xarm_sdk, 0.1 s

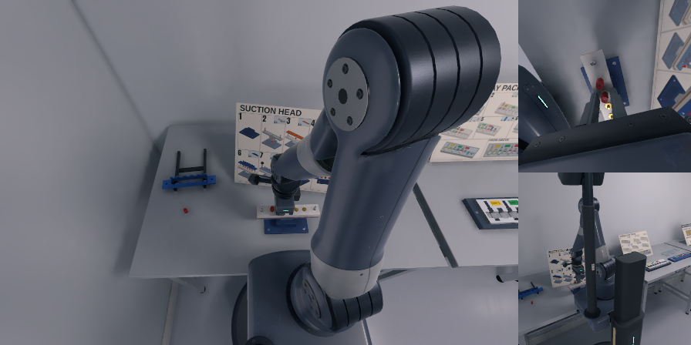R 306 74 102, 0 0 -100, 100 0 0, 22. Base. Head -2 56. Camera 11 151 743, 56 -2 -83, -3 -100 0
arm.set_servo_cartesian([306.3, 74.3, 101.6, 179.8, -0.3, 89.9])
arm.set_gripper_position(168)
base.move(0.0, 0.0, 0.0)
head.move(-1.9, 56.0)

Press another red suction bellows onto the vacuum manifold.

arm.set_servo_cartesian([305.7, 74.9, 101.7, 179.8, -0.3, 89.9])
base.move(0.0, 0.1, 0.0)
